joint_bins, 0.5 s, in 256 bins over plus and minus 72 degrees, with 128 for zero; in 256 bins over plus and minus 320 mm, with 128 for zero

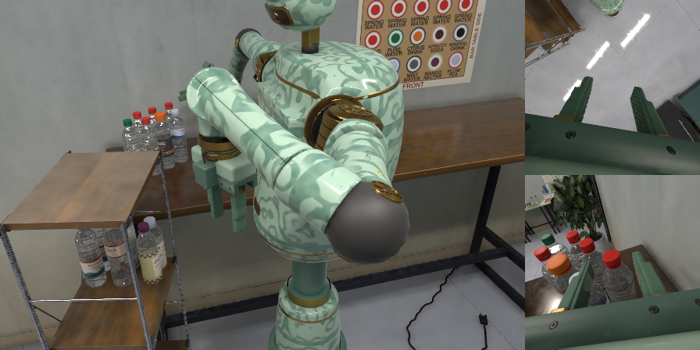R joints -8 98 -74 54 -75 -79 69, 261 -808 1303, 95 -15 -26, -16 -99 0, 51. L joints 103 75 -76 140 -115 132 -132, 252 289 1429, -1 1 -100, -47 88 1, 50. Torso joints 643. Base. Camera 328 906 1839, -19 -86 -47, -97 23 -3

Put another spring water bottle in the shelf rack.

130 120 142 119 110 141 127 118 128 128 128 128 128 128 128 116 128 128 128 128
